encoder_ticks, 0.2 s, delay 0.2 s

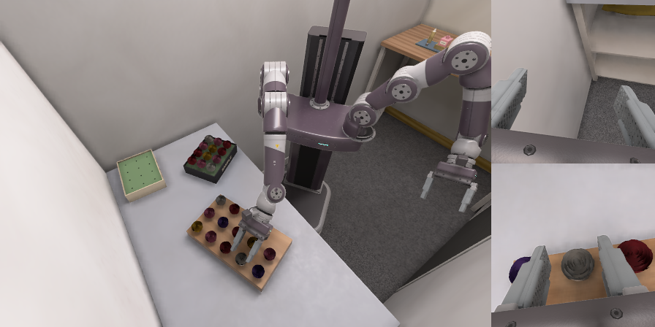R joints -20 37 45 53 -101 27 -57, 684 -68 111, 80 -18 -57, -22 -97 0, 52. L joints 77 30 -5 131 77 50 3, 304 484 175, 75 -8 -65, -40 -85 -35, 94. Torso joints 669. Base. Camera 929 93 904, -57 -29 -77, -39 92 -5
1822,2465,2564,2653,897,2352,1397,52,2919,2395,1993,3536,2926,2620,2084,94,669,0,0,2048

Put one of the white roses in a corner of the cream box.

1823,2474,2580,2635,878,2354,1418,52,2918,2395,1993,3536,2927,2620,2083,94,669,0,0,2048
